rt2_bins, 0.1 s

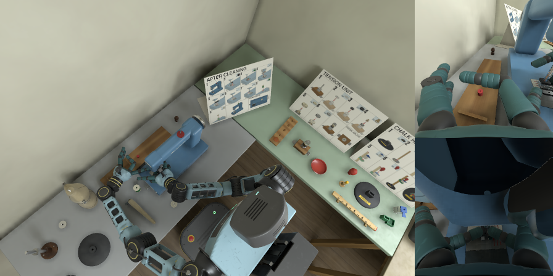R 529 39 82, 87 -6 -49, -5 -100 3, 103, tips 19 -91 116, 19 28 131, -19 14 110, -19 -9 109. L 635 73 83, 27 -95 -13, -96 -28 0, 25, tips 19 -25 104, 19 -66 131, -19 -66 131, -19 91 116. Base. Camera 207 194 1290, 19 -35 -92, -72 -68 12

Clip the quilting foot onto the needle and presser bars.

0 128 128 128 128 128 128 51 128 151 139 128 131 117 128 131 129 128 126 130 128 128 128 128 128 128 199 128 128 128 128 128 128 128 128 128 128 128 128 128 128 128
